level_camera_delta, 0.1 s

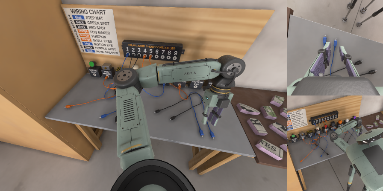R 297 439 274, 1 96 -27, -100 -1 -9, 26. Base. Head 11 46. Camera 546, 0 71 70, 100 0 0

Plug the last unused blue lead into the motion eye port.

R500528500500510499500 B500500500
